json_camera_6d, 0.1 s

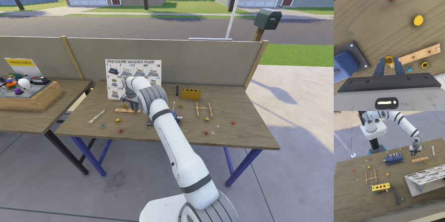R -228 -14 954, 0 74 67, -93 -25 27, 26. Base. Camera 703, 0 -74 -67
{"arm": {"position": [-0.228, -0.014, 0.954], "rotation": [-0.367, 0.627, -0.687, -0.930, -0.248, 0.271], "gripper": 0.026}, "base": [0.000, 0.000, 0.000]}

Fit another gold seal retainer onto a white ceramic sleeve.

{"arm": {"position": [-0.205, -0.049, 0.915], "rotation": [-0.478, 0.593, -0.648, -0.878, -0.323, 0.353], "gripper": 0.000}, "base": [0.000, 0.000, 0.000]}
